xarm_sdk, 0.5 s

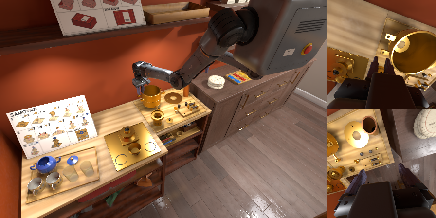R 464 5 1092, 0 0 -100, 0 -100 0, 94. L 529 462 975, 0 1 -100, 26 -96 0, 21. Base. Camera -471 701 1732, 68 -29 -67, -37 -93 3
right.set_servo_cartesian([463.6, 5.1, 1092.0, -179.9, 0.0, 0.0])
right.set_gripper_position(850)
left.set_servo_cartesian([529.2, 462.5, 975.4, -179.8, -0.3, 15.3])
left.set_gripper_position(186)
base.move(0.0, 0.0, 0.0)

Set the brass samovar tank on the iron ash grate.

right.set_servo_cartesian([464.2, 1.2, 1092.0, -180.0, 0.0, 0.0])
left.set_servo_cartesian([529.9, 457.9, 974.1, -179.9, -0.2, 15.3])
base.move(16.0, -106.3, -5.3)
